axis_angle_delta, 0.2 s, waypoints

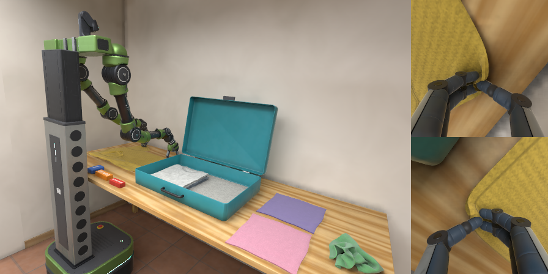R 571 -226 14, -2 2 -100, -76 64 3, 0, tips 0 -4 138, 12 8 143, -12 7 142. L 702 244 14, -3 -1 -100, 94 34 -3, 0, tips 0 4 139, 12 -9 143, -12 -8 143. Base. Camera -759 -1422 636, 81 54 -23, 57 -82 6

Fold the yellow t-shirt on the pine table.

right position: -0.4 0.2 -0.2; rotation: -0.07 0.99 -0.11 0.1; thumb: 0.0 1.0 -0.5; index: 0.0 -1.1 -0.5; middle: 0.0 -1.1 -0.5
left position: -0.4 -0.1 -0.2; rotation: -0.12 0.99 0.10 0.2; thumb: 0.0 -0.9 -0.4; index: 0.0 1.1 -0.4; middle: 0.0 0.9 -0.4
base: 0.0 0.0 0.0
